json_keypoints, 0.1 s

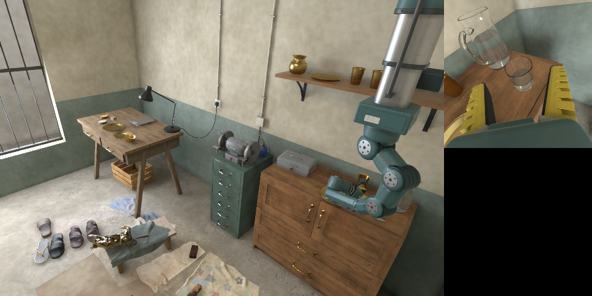R 252 -23 939, 63 -67 -39, -73 -68 0, 92. Base. Camera -1123 -174 1781, 65 60 -46, 69 -72 4
{"arm": {"points": [176.4, 57.7, 986.0, 292.5, 15.2, 938.6, 210.7, -61.1, 938.6]}, "base": [0.0, 0.0, 0.000]}

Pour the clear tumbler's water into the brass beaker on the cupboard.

{"arm": {"points": [176.4, 57.7, 973.2, 292.6, 15.3, 925.8, 210.7, -61.0, 925.7]}, "base": [0.0, 0.2, 0.000]}
